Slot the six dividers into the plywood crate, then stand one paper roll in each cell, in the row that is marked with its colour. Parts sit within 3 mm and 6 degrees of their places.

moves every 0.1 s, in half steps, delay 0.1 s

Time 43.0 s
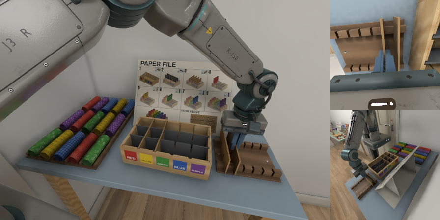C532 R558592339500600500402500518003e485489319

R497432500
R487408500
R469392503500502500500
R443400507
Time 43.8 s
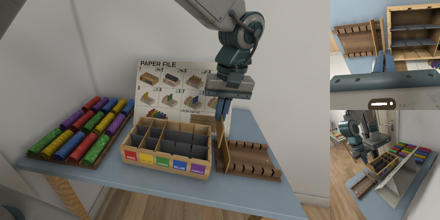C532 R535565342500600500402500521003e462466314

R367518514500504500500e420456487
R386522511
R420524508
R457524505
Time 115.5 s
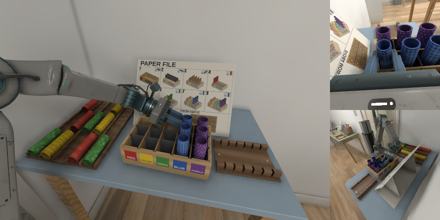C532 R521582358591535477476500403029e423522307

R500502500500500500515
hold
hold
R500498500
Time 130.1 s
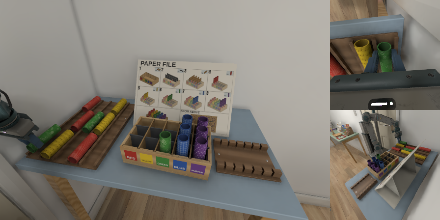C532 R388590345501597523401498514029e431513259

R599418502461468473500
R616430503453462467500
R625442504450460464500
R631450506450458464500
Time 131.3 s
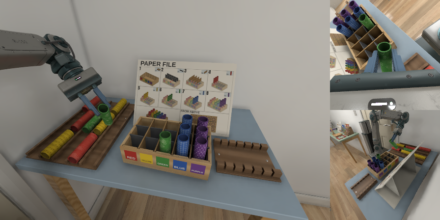C532 R460561348568564465438525426029e419514282

R640478509452456465500
R640484507453458467500
R632494503460464471500
R614506497472472479500
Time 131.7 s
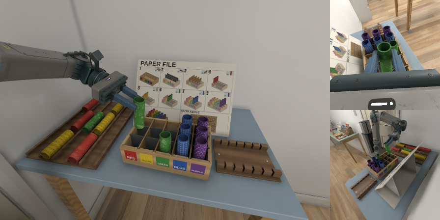C532 R488557349589535470466508406029e421514283

R585512495484484487500
R559512495493492492500
R531508497497496497500
hold
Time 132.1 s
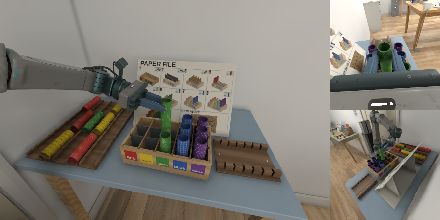C532 R503558348594525476475500403029e423514284

R503502500
R500502500
hold
hold
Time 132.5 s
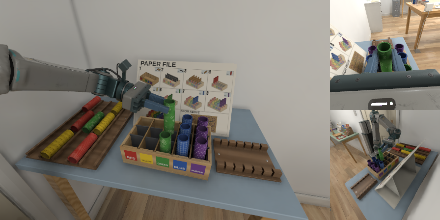C532 R504559348594525477476500403029e423514284

R500506500
R500516500
R500530500e489502515
R500544500
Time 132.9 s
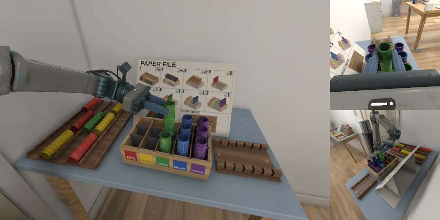C532 R504562348594525477476500403029e422514285

R498554501
R500560500
R500558500
R500554500
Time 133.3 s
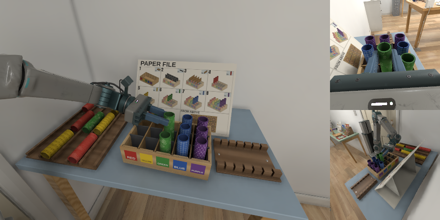C532 R504573348594525477476500403029e420516291

R502540499
R500528500
R500516500
R500510500
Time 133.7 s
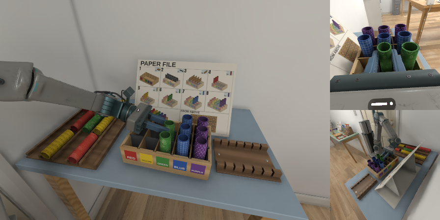C532 R504580348594525477476500403029e419517295

hold
hold
R500500500500500500515
hold
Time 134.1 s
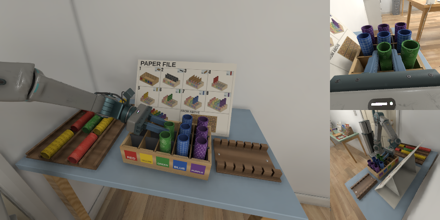C532 R504580348594525477476500403044e419517295

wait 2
R498498501
R489494502
R474490506
R449482512
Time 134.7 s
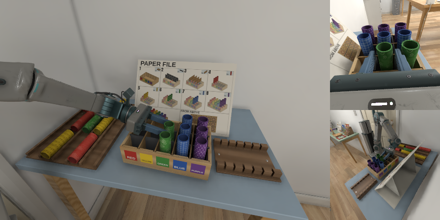C532 R503579348594525477476500403044e418517294

R426480518503502503500
R403488522518512511500
R392500524531524521500
R395510522544536530500
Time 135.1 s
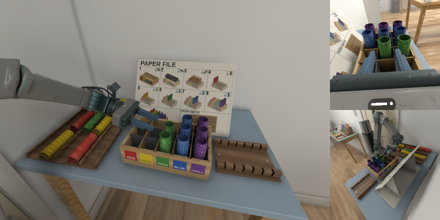C532 R487577352592531475471506404044e416516292

R405518521555542537500
R412522520559544539500
R412524523559544541500
R410524524559544541500
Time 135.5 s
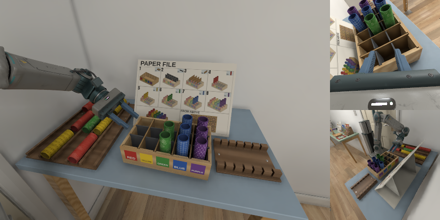C532 R468580357572562470443529423044e415516291

R410524527559546541500
R408524528559546541500
R410524530561544540500
R411522531561544540500
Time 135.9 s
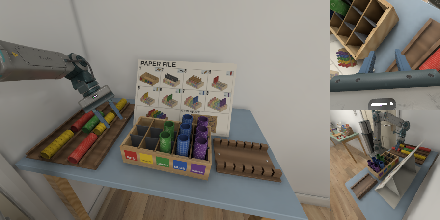C532 R447586363541590487413533463044e418514285

R410520533559544541500
R411518534559544541500
R415514533558544540500
R418512531550538534500
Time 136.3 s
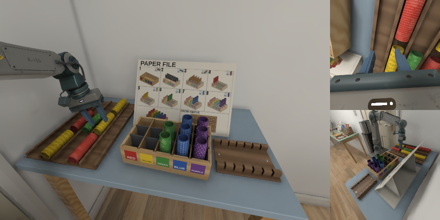C532 R430589370516597517401516502044e423512274

R424512528539530527500
R440510522526518518500
R462508514
R480504507
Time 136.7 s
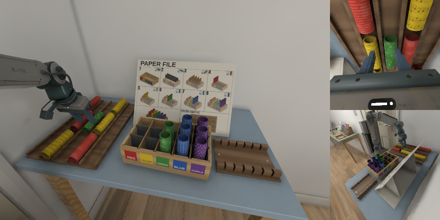C532 R417591375507594534402501518044e424512271

R494502502501500502500
R500500500
hold
R500500500
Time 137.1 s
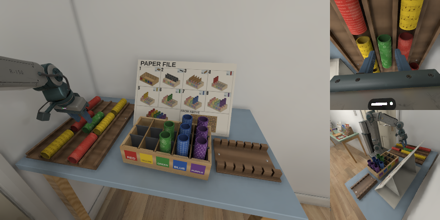C532 R417592375507593535402500518044e424512271

R501502502
R501508504
R501518507
R503528510
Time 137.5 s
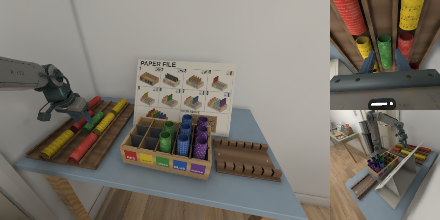C532 R417594376507593535402500518044e423512272

R503534513
R502538514
R502534511
R502524509
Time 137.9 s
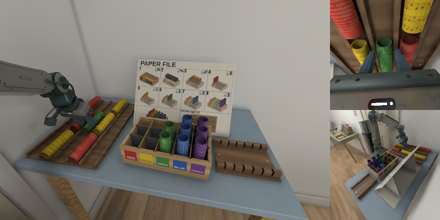C532 R417601378507594535402500518044e421513277

R501512504
hold
R500502500
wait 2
R500502500500500500480
